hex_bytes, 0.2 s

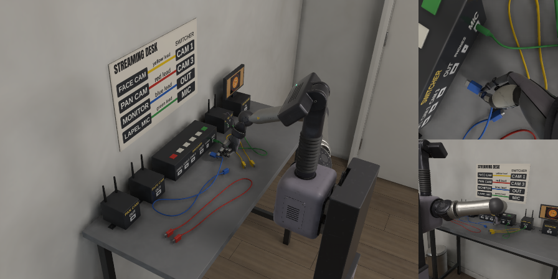R 47 1119 1538, -74 43 -52, 24 89 39, 0, tips 19 42 102, 18 56 106, 4 34 54, -8 32 49. Base. Camera 1164, 0 56 83, 100 0 0

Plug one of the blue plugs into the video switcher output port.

81480B80D818810808FFF800800800800800800800800800800800800800800800
